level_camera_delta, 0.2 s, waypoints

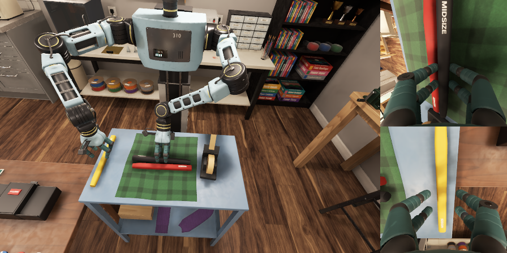R -349 643 432, 0 100 0, -100 0 2, 45, tips 19 -31 131, 19 30 131, -19 31 131, -19 -31 131. L -84 667 427, -3 85 -53, 4 53 85, 17, tips 19 17 130, 19 -16 130, -19 -17 130, -19 17 130. Base. Camera 696, 4 73 69, 100 -6 0

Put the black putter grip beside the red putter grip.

R500500500500499500501t500499500i500500500m500500500r500500500 L500500500500500500523t500504500i500479501m500478501r500511499 B500500500
